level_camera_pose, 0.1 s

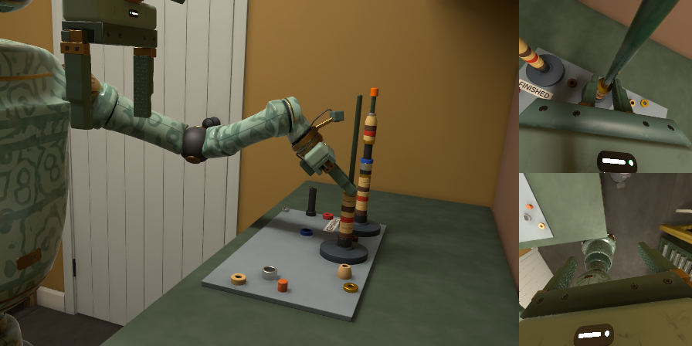R -159 67 534, 0 100 0, -28 0 -96, 110. L 210 260 985, 73 68 -8, -11 0 -99, 25. Base. Camera 428, 1 24 97, 100 -6 0
R460517383500600500472500404110 L553565496573568492489500401025 B500500500

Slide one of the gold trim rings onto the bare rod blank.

L553566496572569492489500401015
